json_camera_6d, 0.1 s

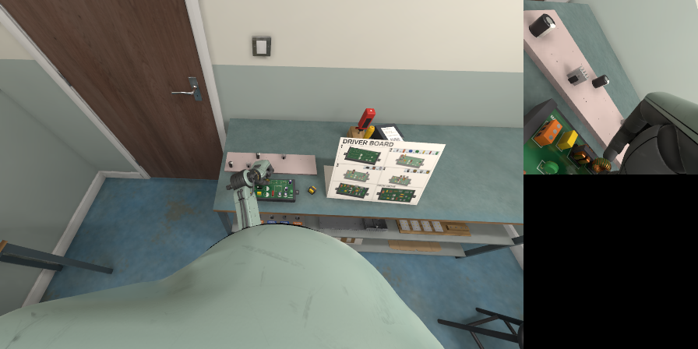R 26 23 982, 44 46 77, 10 -88 46, 5, tips 19 39 148, 21 73 150, 8 54 77, -13 51 68. Base. Camera 899, 0 -54 -84
{"arm": {"position": [0.026, 0.023, 0.982], "rotation": [-0.893, 0.121, 0.433, 0.105, -0.881, 0.461], "gripper": 0.005, "thumb": [0.019, 0.039, 0.148], "index": [0.021, 0.073, 0.150], "middle": [0.008, 0.054, 0.077], "ring": [-0.013, 0.051, 0.068]}, "base": [0.000, 0.000, 0.000]}

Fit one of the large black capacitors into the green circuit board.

{"arm": {"position": [0.026, 0.022, 0.982], "rotation": [-0.893, 0.121, 0.433, 0.105, -0.881, 0.461], "gripper": 0.006, "thumb": [0.019, 0.039, 0.148], "index": [0.021, 0.074, 0.150], "middle": [0.008, 0.053, 0.083], "ring": [-0.013, 0.050, 0.074]}, "base": [0.000, 0.000, 0.001]}
